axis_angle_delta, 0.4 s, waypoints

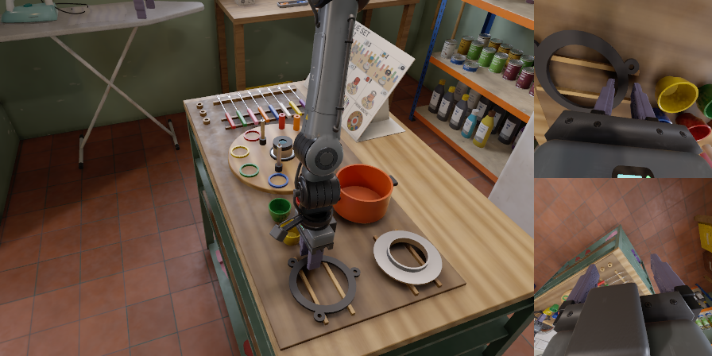R 554 -106 318, 0 0 -100, 0 -100 0, 94. L 19 673 33, 0 0 -100, 38 -92 0, 31. Base. Camera 95 1215 735, 3 -76 -65, -100 -4 0

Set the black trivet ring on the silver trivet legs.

right position: 0.0 0.0 0.0
left position: 0.0 0.0 -0.5; rotation: 0.82 0.56 -0.13 0.1
base: 0.0 0.0 0.0
